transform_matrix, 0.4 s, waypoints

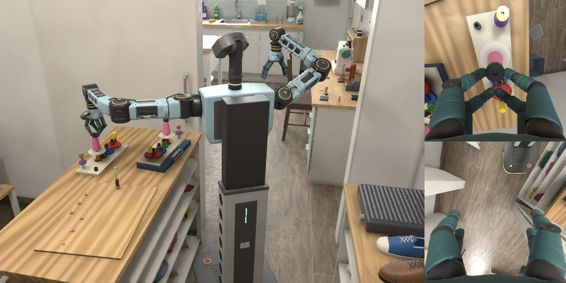R 393 -329 397, 0 0 -100, 0 100 0, 112, tips 19 -66 131, 19 66 131, -19 66 131, -19 -66 131. L 352 648 176, 0 0 -100, 60 80 0, 25, tips 19 20 131, 19 -21 131, -19 -8 127, -19 7 127. Base. Camera -1524 479 979, 88 -21 -43, -23 -97 -1
right matrix: -1.000 0.000 -0.002 0.393 0.000 1.000 -0.001 -0.329 0.002 -0.001 -1.000 0.397; gripper: 0.112; thumb: 0.019 -0.066 0.131; index: 0.019 0.066 0.131; middle: -0.019 0.066 0.131; ring: -0.019 -0.066 0.131
left matrix: -0.797 0.604 -0.003 0.352 0.604 0.797 0.000 0.648 0.002 -0.002 -1.000 0.176; gripper: 0.025; thumb: 0.019 0.020 0.131; index: 0.019 -0.021 0.131; middle: -0.019 -0.008 0.127; ring: -0.019 0.007 0.127
base: 0.000 0.000 0.000

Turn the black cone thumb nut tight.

right matrix: -1.000 0.000 -0.002 0.392 0.000 1.000 -0.002 -0.330 0.002 -0.002 -1.000 0.397
left matrix: 0.165 0.986 -0.001 0.333 0.986 -0.165 0.001 0.641 0.000 -0.001 -1.000 0.177; gripper: 0.011; thumb: 0.019 0.015 0.130; index: 0.019 -0.013 0.130; middle: -0.019 -0.015 0.130; ring: -0.019 0.014 0.130
